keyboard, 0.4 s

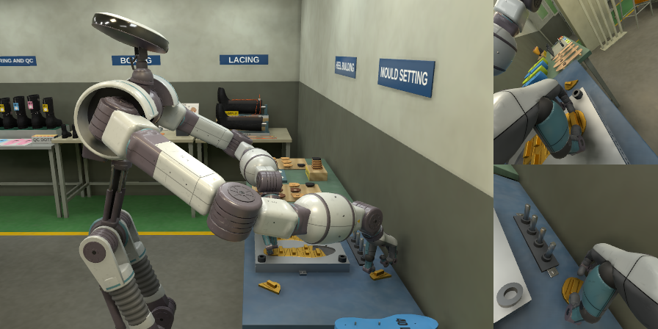R 437 702 1242, 0 100 0, 86 0 51, 26, tips 24 26 133, 25 91 135, 9 54 93. L 82 689 1358, 11 99 -2, 1 2 100, 16, tips 24 -33 133, 26 -83 135, 8 -56 78. Base. Camera 1547, 0 26 97, 100 1 0

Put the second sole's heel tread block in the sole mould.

L> d2 f3 k1 j5 x15
